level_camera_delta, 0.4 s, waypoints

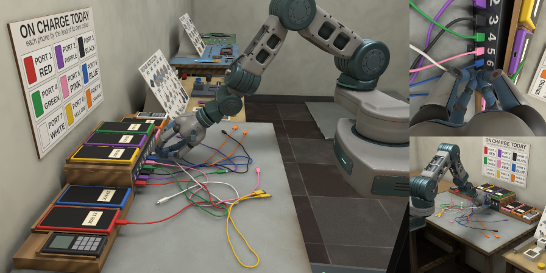R -130 481 932, -77 64 6, -40 -54 74, 6, tips 0 -15 158, 11 0 159, 0 11 160, -14 0 158. Base. Camera 530, 0 42 91, 100 0 0

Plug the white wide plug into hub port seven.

R497500500500500500494t500507497i488500494m500488494r509500496 B500500500
